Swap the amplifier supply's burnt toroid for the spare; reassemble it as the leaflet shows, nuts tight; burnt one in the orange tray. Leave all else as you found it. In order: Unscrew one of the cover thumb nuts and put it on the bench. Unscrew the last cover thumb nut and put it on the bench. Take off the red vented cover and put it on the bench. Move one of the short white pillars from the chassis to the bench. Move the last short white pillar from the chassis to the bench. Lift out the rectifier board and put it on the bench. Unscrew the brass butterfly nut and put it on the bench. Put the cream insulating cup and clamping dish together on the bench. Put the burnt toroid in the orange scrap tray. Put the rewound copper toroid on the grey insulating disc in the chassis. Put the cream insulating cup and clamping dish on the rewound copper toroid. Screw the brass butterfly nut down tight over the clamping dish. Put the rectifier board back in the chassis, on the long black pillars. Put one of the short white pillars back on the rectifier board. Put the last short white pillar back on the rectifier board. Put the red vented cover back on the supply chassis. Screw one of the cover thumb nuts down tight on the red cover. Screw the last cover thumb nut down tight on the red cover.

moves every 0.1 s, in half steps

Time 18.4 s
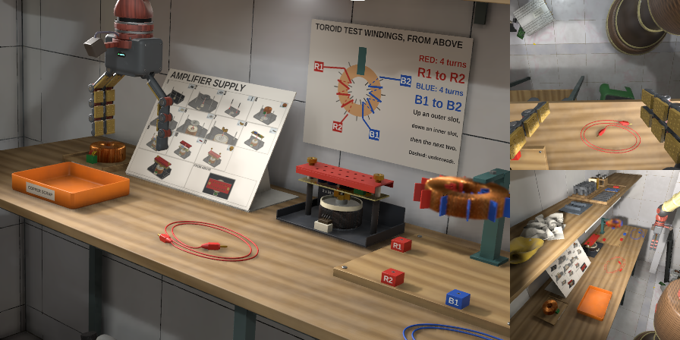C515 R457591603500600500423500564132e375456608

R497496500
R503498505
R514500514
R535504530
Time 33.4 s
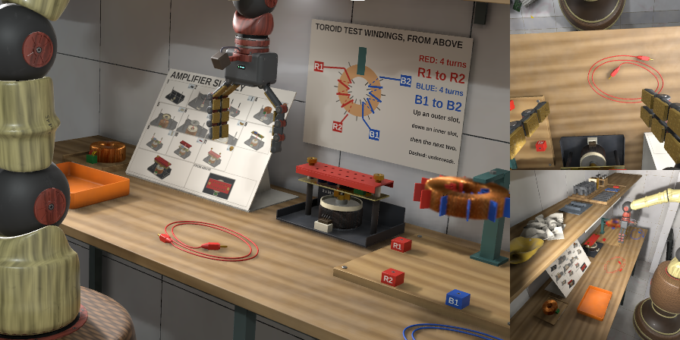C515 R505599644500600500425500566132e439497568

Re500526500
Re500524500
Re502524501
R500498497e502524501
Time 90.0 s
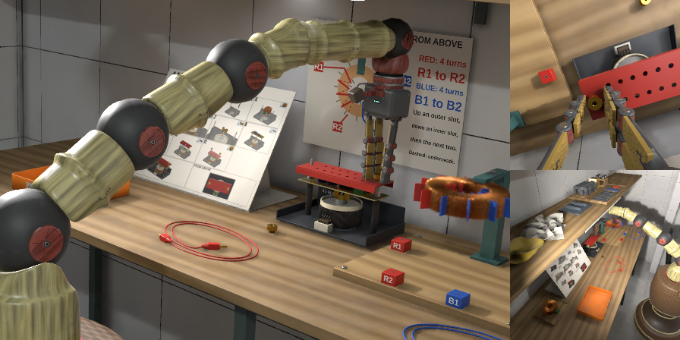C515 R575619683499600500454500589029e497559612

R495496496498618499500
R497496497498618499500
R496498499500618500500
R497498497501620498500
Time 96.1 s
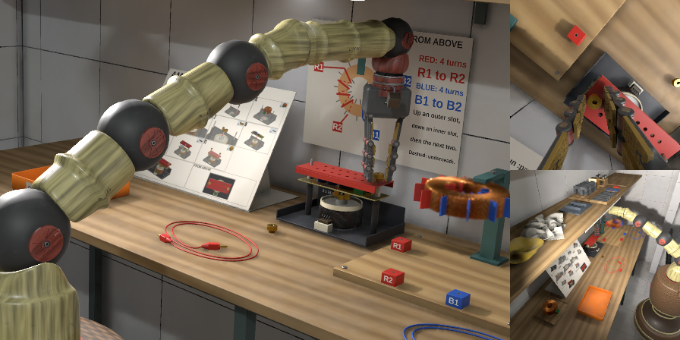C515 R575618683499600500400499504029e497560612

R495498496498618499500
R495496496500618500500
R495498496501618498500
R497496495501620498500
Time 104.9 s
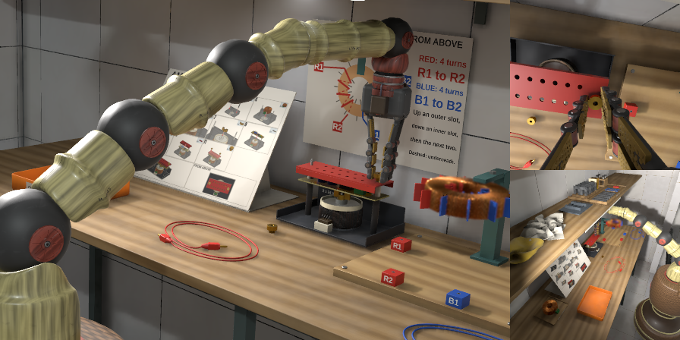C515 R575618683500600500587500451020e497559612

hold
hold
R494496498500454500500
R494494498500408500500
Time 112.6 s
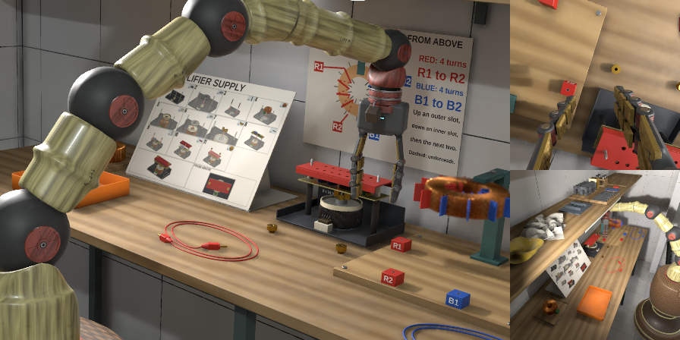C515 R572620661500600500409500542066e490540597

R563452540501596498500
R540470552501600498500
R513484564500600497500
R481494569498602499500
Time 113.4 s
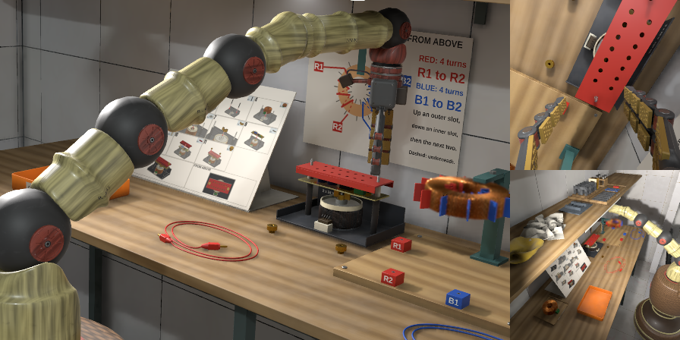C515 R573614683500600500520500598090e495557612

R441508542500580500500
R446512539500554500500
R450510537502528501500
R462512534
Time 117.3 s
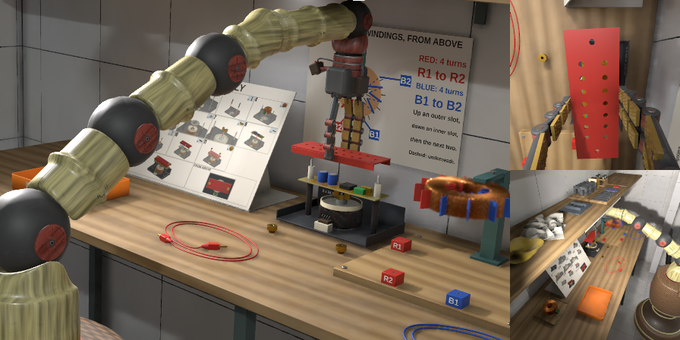C515 R555612700499600500561501579071e487558621

R430500539501468498500
R413500541503462500500
R398500538502458501500
R386502537500454500500
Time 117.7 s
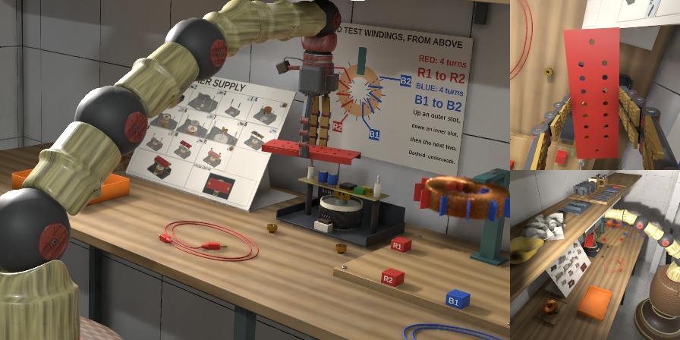C515 R537613710500600500536500593071e478551623

R381506530500452500500
R377506522502450501500
R379506513502450501500
R378504508500450503500
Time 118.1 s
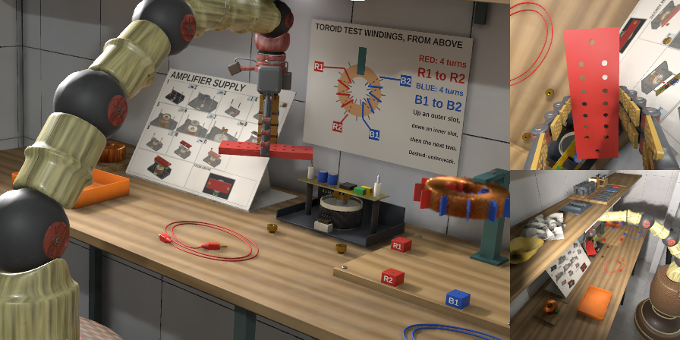C515 R513615716501600500502500600071e464541621

R377502504500452503500
R376496501500452503500
R380494496500454500500
R387496494502454501500
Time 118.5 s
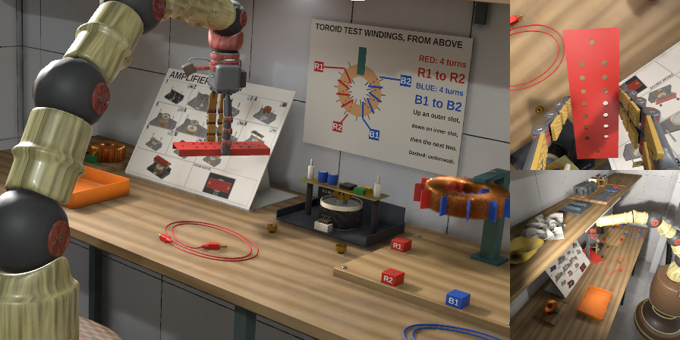C515 R487615717500600500468500595071e451533618

R395520493500458503500
R403544494499460502500
R404566495499462502500
R407570497500464500500
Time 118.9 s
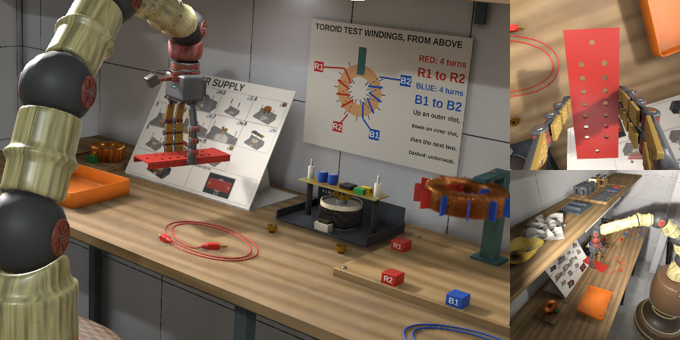C515 R466624716500600500442500581071e442531616

R422566499502470501500
R439558502502476501500
R458554510500480503500
R470554515499484502500
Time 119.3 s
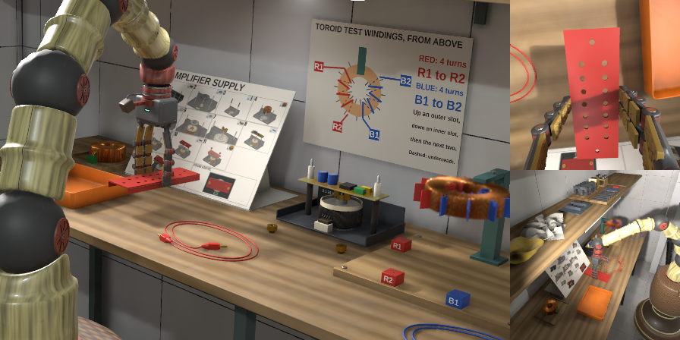C515 R453638717500600500427500569071e437533619

R483554515502490501500
R491550508502494501519
R496538502
R500524500
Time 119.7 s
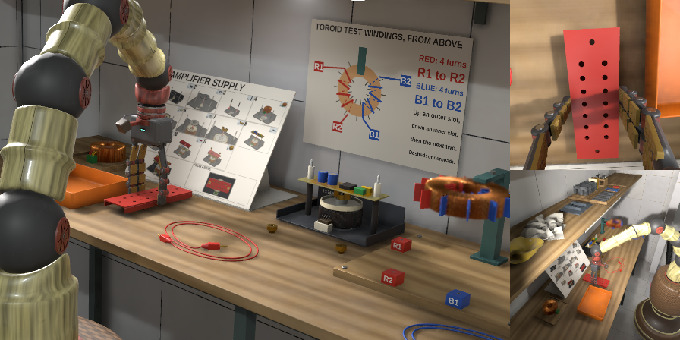C515 R450649720499600499424500565071e436538624

R501510498
hold
hold
hold
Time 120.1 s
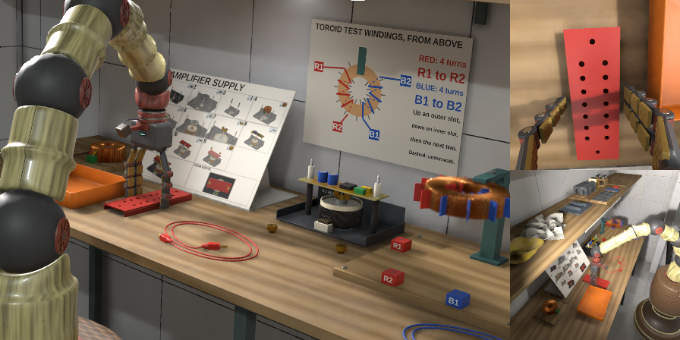C515 R450650720499600500424499565090e437538624

hold
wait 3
R501494498
hold
hold
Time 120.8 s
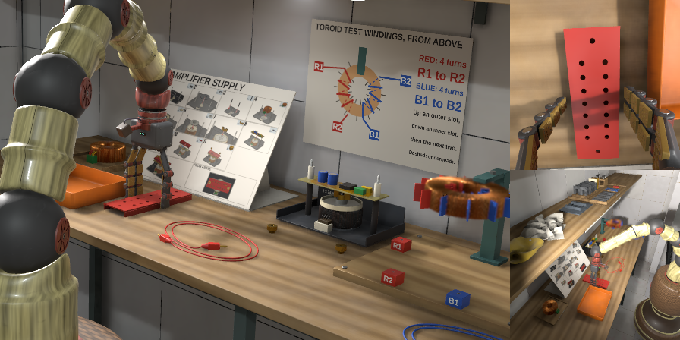C515 R451650720499600500424499565090e437539624

hold
R500484497
R500470497
R500458497
R501456496501500498460
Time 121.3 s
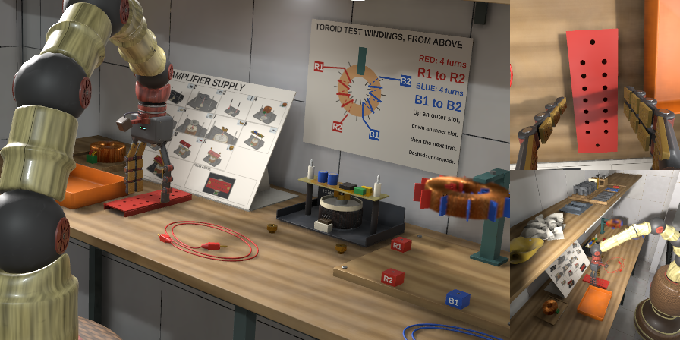C515 R451646720499600500424499565090e436537623

R509458492500500500460
R516462487500500500460
R525474479
R530484473
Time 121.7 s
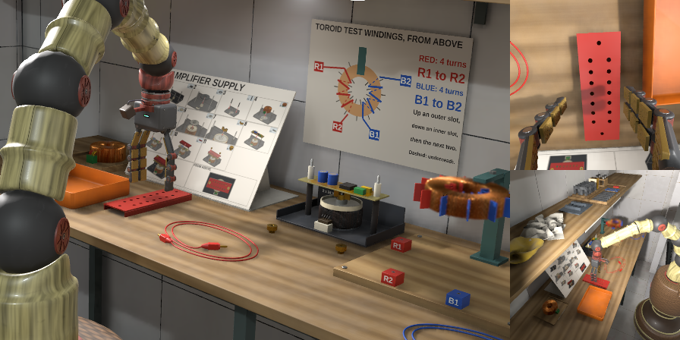C515 R453639718500600500424499565088e437534620

R534488471500500500460
R540486473500502500460
R554482464500504500460
R575476455500508500468
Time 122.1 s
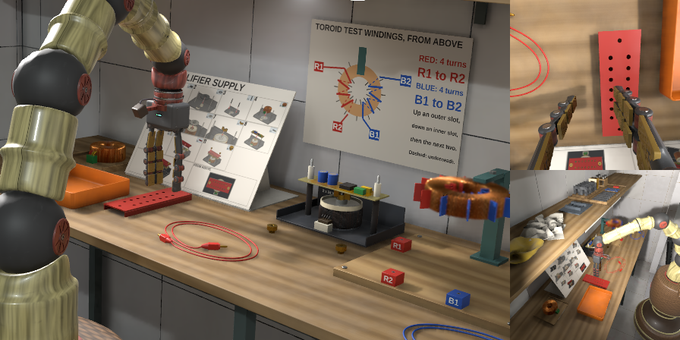C515 R462637712499600500425499566055e440531615

R596470451500524500500
R609468454498540499500
R617468463498552499500
R620466475498554499500
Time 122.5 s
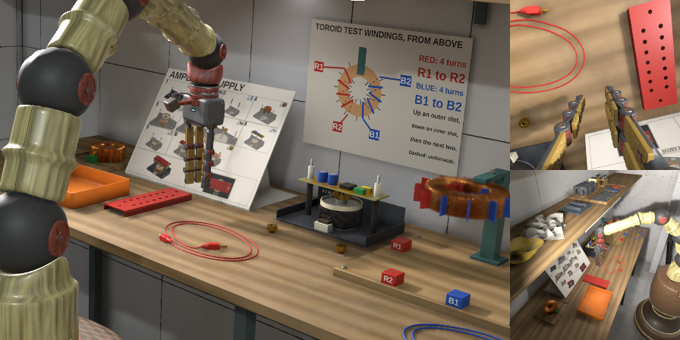C515 R483631704499600500443499582032e448528610

R622466488498554499500
R621466499498554499500
R621468512498556499500
R619468521501554498500
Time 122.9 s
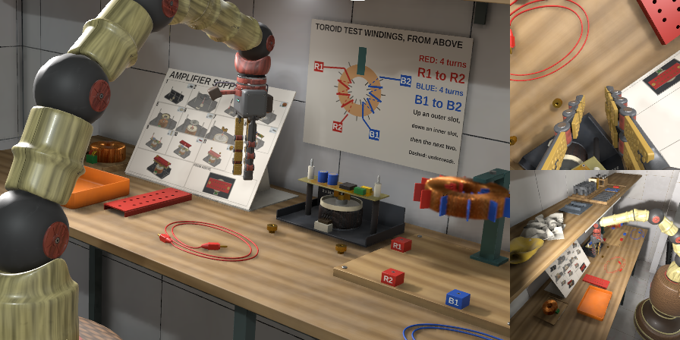C515 R508625704499600500478500598032e460533613

R610466526501550498500
R597464526501544498500
R571464521500534497500
R547466515500524497500
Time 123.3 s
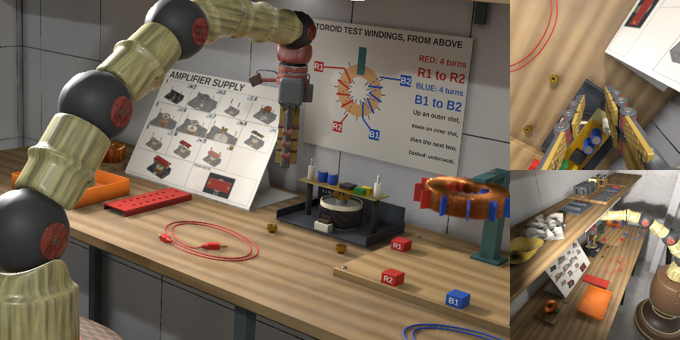C515 R527619709499600500507500600032e472545620

R532468511501516498500
R532472508501514498500
R536482506500516500500
R538490507500516500500
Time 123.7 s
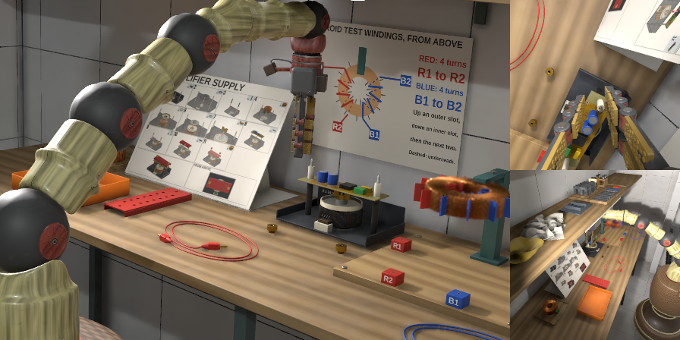C515 R535613711499600500521500598032e477552624

R534498502500512500500
R529498495
R518496494501502498500
R505496494
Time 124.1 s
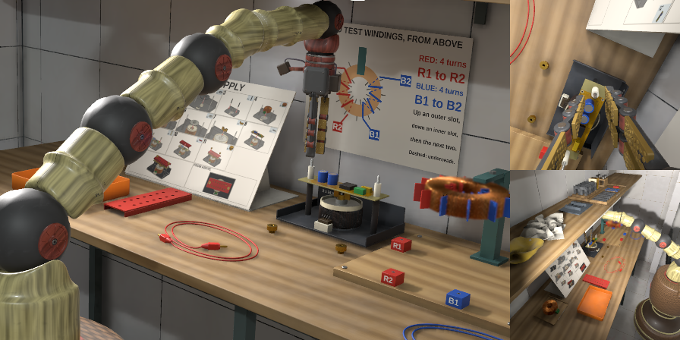C515 R542613712499600500527500596032e482559627

hold
hold
R498512496
R498526493
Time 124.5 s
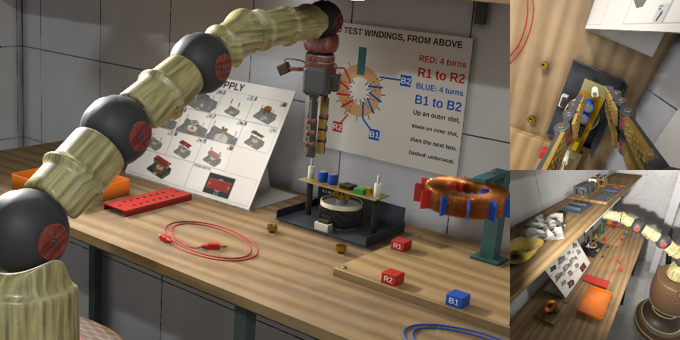C515 R542614712500600500527500596032e481559626

R498542493
R498546493500500500475
R498540496
R500526497
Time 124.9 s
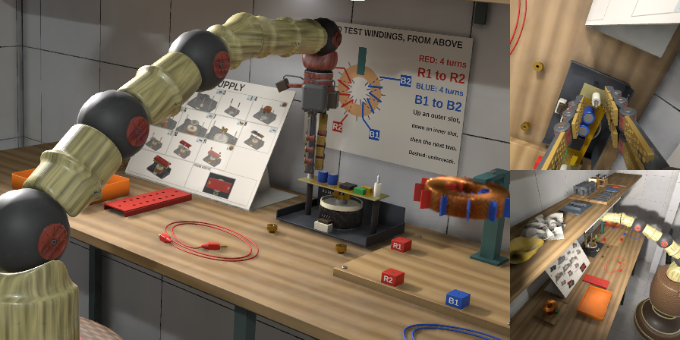C515 R541624712499600500527500596032e481558626

hold
hold
hold
R498498496
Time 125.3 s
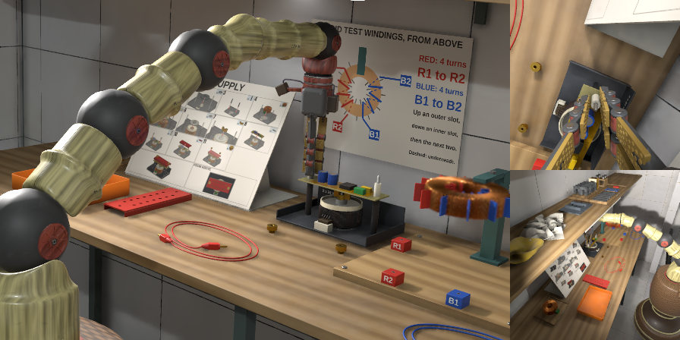C515 R541625712500600500527500596012e481557625

hold
hold
R498484496
R498466496500500500492
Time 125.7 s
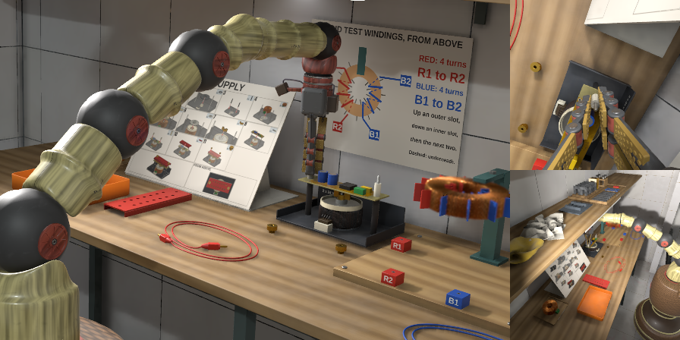C515 R541624712500600500527500596011e481558625

R498444496
R499434494
R499436494
R500454490500502500500
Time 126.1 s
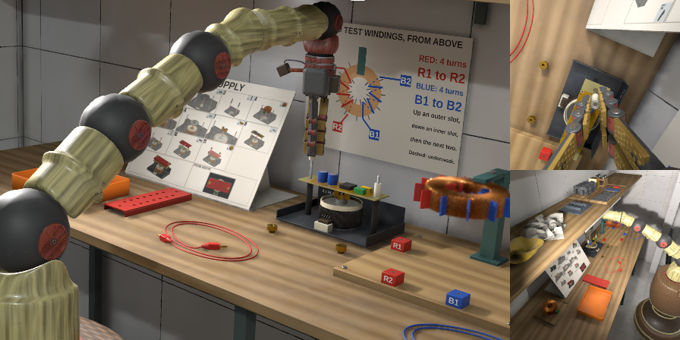C515 R541614712500600500527500596010e481558626

R499482479
R497508462500504500500
R493526448500504500500
R488532439500506500500
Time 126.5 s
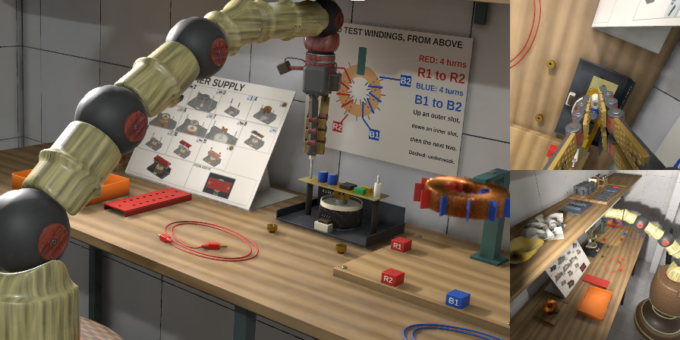C515 R541613706500600500529500596010e479550621

R482542424500508500500
R477548407500510500500
R474552395500512500500
R475550390500512500500
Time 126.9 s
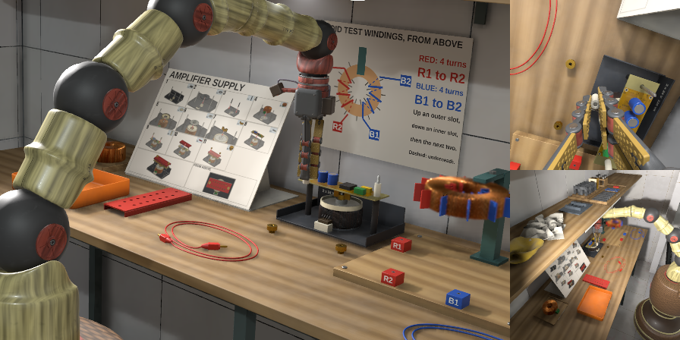C515 R537623689500600500536500593010e472535607

R482552391500512500500
R491550396499512502500
R501544409499510502500
R507538424497508500500
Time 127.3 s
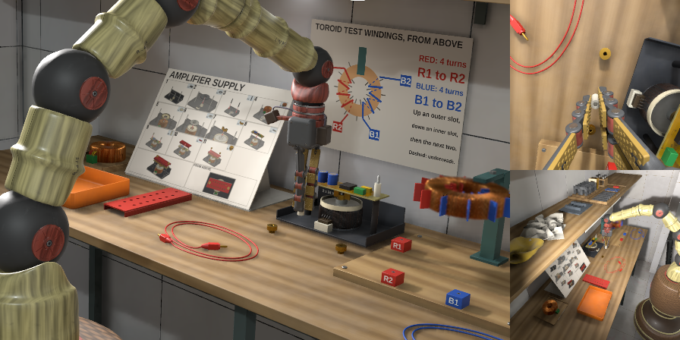C515 R535634668500600501543499590010e468527595

R513532436498506499500
R517532444498506499500
R515536458500504500500
R513542474500504500522
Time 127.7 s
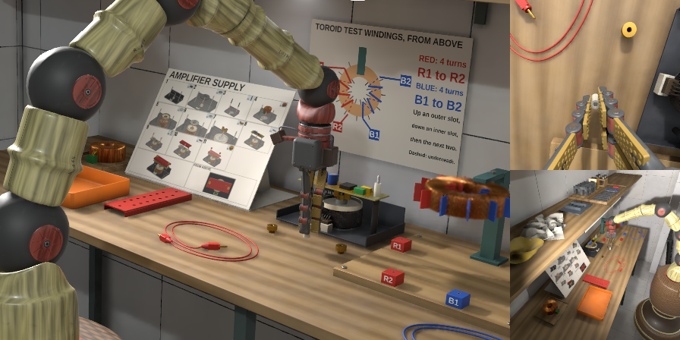C515 R538642657500600500547500588010e470527591

R507538488
R501526496
R497510497
hold
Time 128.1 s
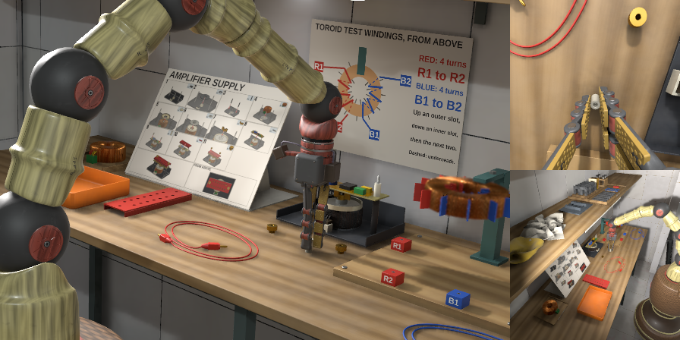C515 R539648656500600500548500588016e471529591

hold
hold
hold
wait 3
R497498500
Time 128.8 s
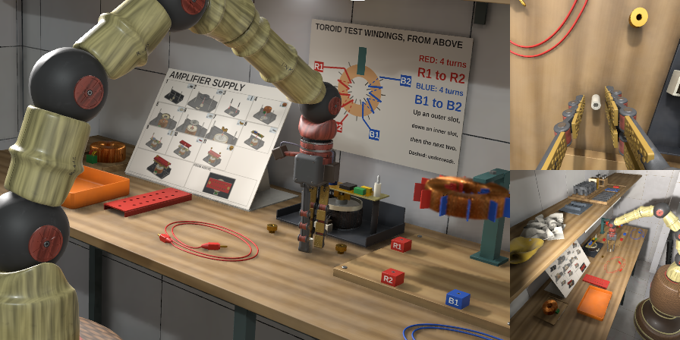C515 R539648656500600500548500588032e471529591

hold
hold
hold
R500482497
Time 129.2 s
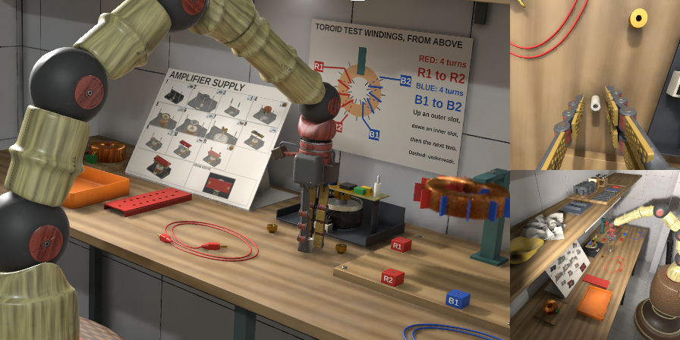C515 R538648656500600500548500588032e471529592

R501466498
R503444497
R505434497
R523436493
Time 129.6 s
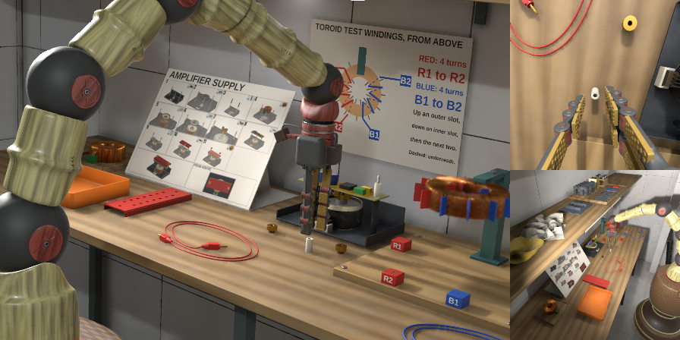C515 R539637656500600500548500588032e469526589

R546448493499504502500
R575454499499518502500
R596454508500530500500
R605452520500538500500
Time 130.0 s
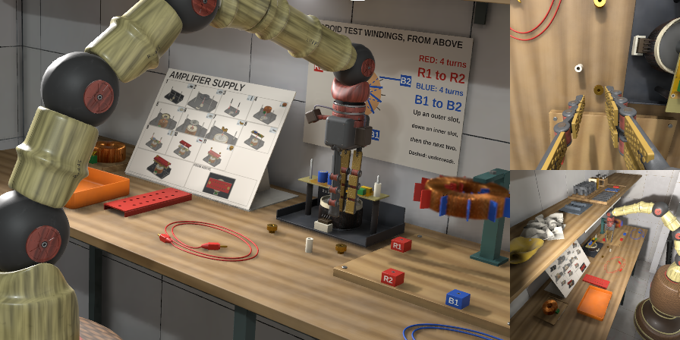C515 R556628656499600500560500580032e476529591

R603450528500540500500
R593450541500538497500
R580448551500536497500
R556450558500530497500
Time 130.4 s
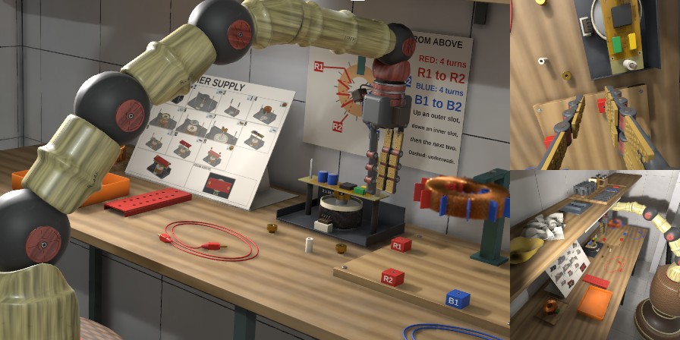C515 R574618665499600500579501562032e490542599

R537454563501522498500
R512466568
R494480572501504498500
R481496559
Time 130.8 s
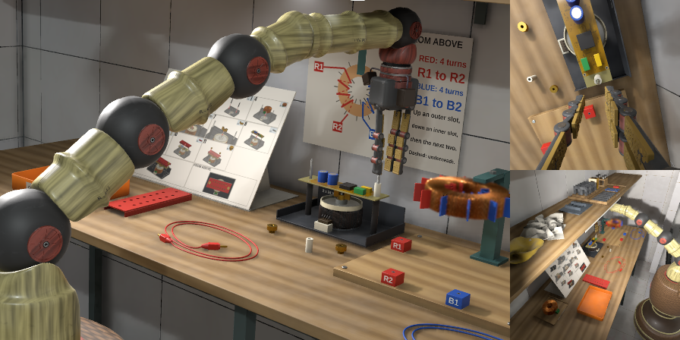C515 R577613679499600500583500556032e498557609

R480504541
R485502519
hold
hold
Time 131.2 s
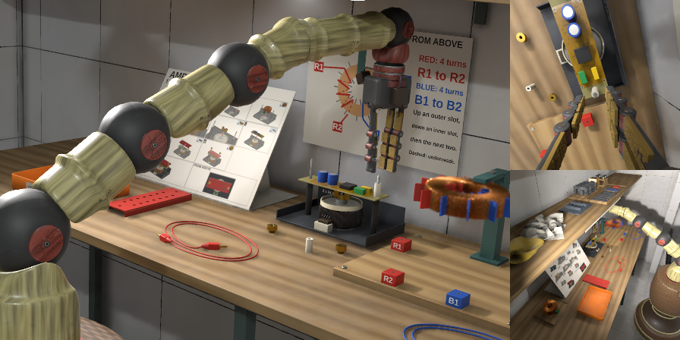C515 R575613683500600500583500556032e498561613

hold
hold
hold
R494498495
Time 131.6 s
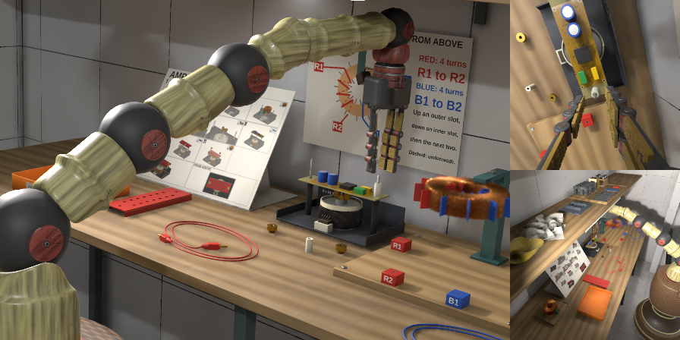C515 R575614683500600500583500556032e498561613

R492500494
hold
hold
hold
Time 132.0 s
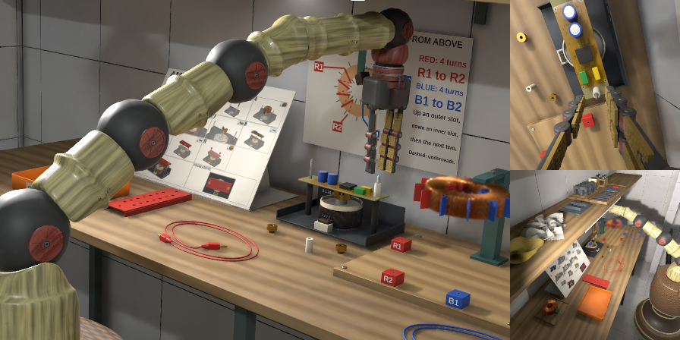C515 R574614683500600500583500556032e497559612

hold
R498510496
R498524496
R498542496
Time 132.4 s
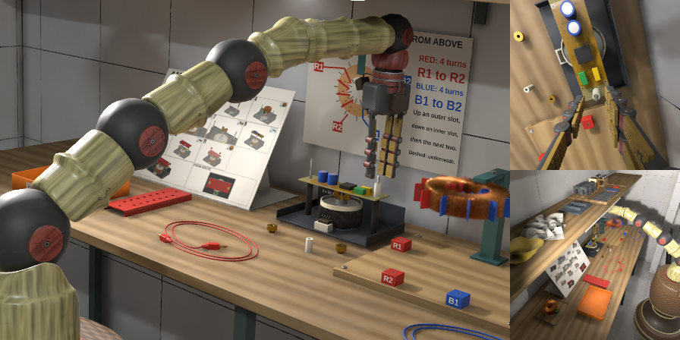C515 R575617683500600500583500556032e497559612

R497546497500500500475
R497538497
R497522497
R497508497
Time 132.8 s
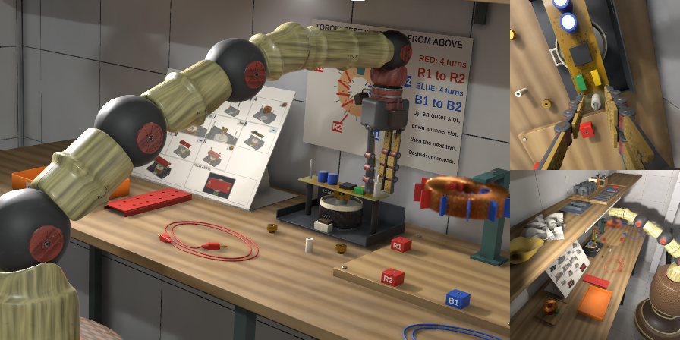C515 R575625683499600500583501556031e497559612

hold
hold
hold
hold
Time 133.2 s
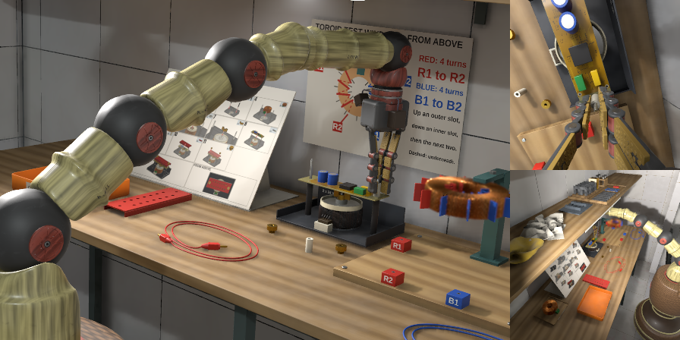C515 R575625683500600500583500556011e497559612

hold
R497482497
R497466497
R497446497
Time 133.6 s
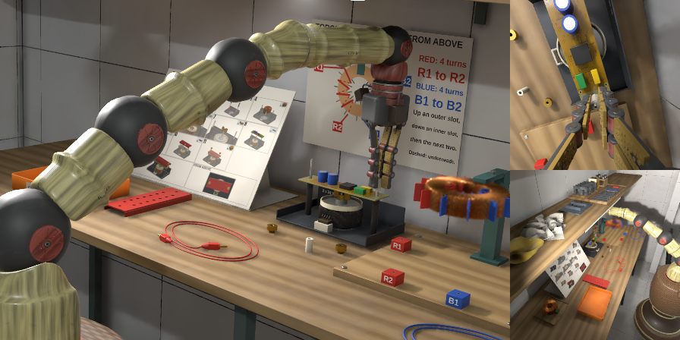C515 R575621683500600500583500556011e497559612

R495438496500500500492
R495440496
R499450492
R510474475
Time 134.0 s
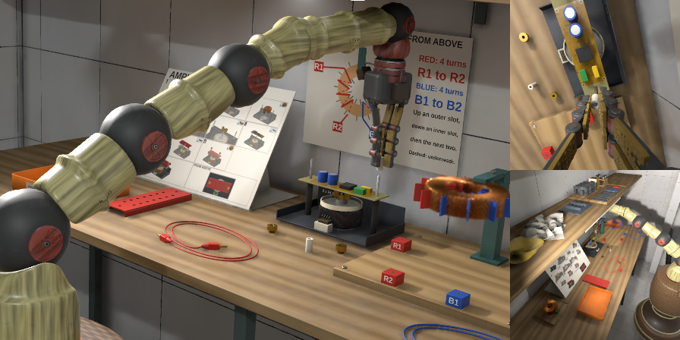C515 R575610683500600500583500556011e498561613

R522496453
R518518435
R509532428
R492544424501496498500
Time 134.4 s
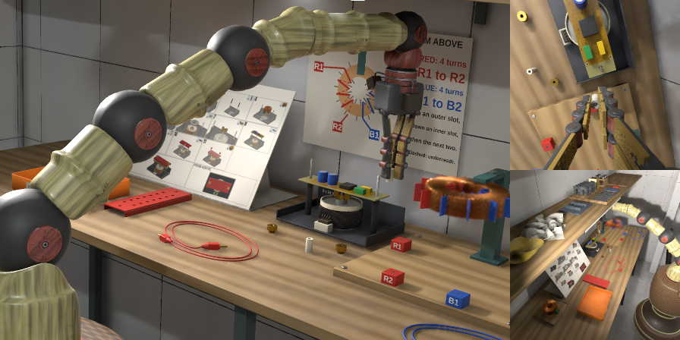C515 R579615670499600500583501556010e497553605

R471550421500494497500
R449554420498490499500
R429554425500488500500
R417554434500488500500
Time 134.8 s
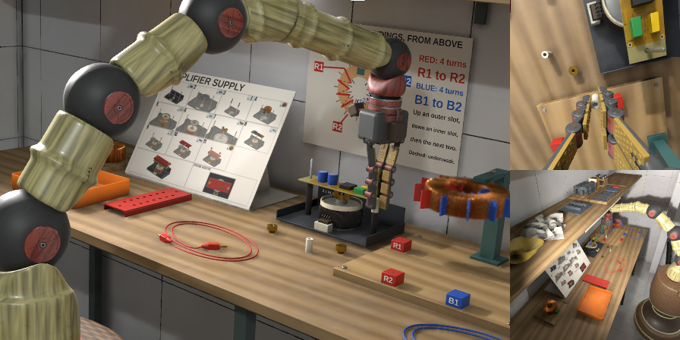C515 R568627655500600501579499562010e487537593

R410556443499490502500
R409554450499490502500
R416554461
R431550471
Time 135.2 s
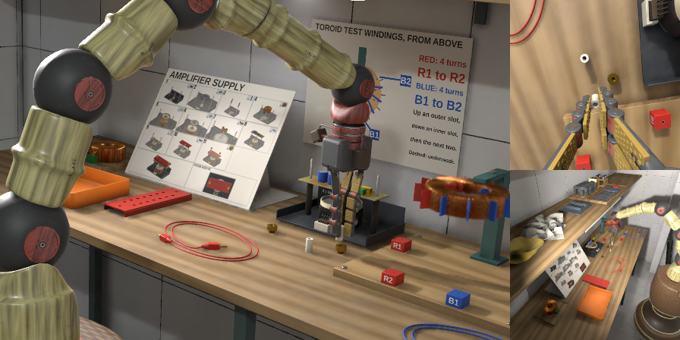C515 R551639645500600500575500566010e475528586

R454552484
R476546491499500502521
R493536497
R497520497
